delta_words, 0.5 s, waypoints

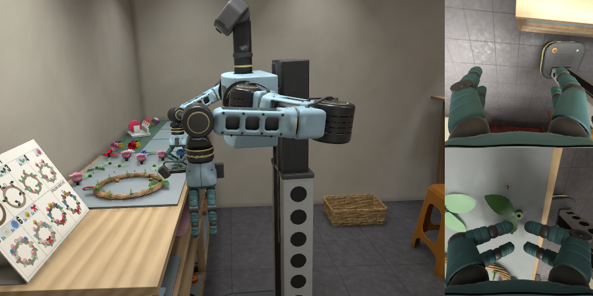R -217 479 1620, -1 99 -11, 100 0 -4, 14, tips 19 -15 109, 19 15 109, -19 15 109, -19 -15 109. L -58 354 765, 0 100 0, -5 0 100, 112, tips 19 66 131, 19 -66 131, -19 -66 131, -19 66 131. Base. Camera 513, -1 25 97, 100 5 0

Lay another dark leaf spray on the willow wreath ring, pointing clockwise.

R down 23 tipaway 0 close 10t500505500i500495500m500495500r500505500 B500500500
